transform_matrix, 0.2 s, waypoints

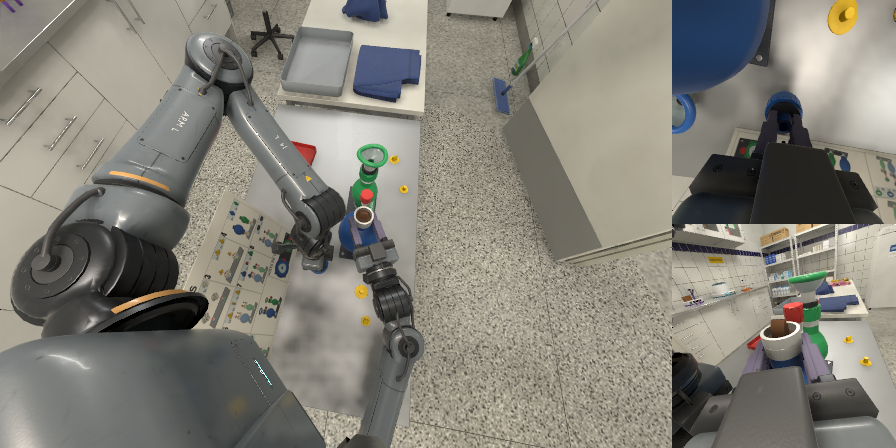R 406 183 953, 43 90 0, 90 -43 0, 47. L 269 206 825, -1 0 -100, -76 -65 0, 20. Base. Head 49 67. Camera 198 43 1506, 25 29 -92, 76 -65 0
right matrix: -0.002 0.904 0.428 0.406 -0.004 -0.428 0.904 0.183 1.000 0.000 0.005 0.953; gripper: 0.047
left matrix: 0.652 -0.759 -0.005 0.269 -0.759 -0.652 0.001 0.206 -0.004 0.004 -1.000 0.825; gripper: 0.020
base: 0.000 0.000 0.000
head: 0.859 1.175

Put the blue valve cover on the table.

right matrix: -0.002 0.903 0.429 0.406 -0.002 -0.429 0.903 0.183 1.000 0.001 0.003 0.953; gripper: 0.037
left matrix: 0.648 -0.761 -0.003 0.268 -0.761 -0.648 0.002 0.207 -0.004 0.001 -1.000 0.804; gripper: 0.000
head: 0.857 1.175
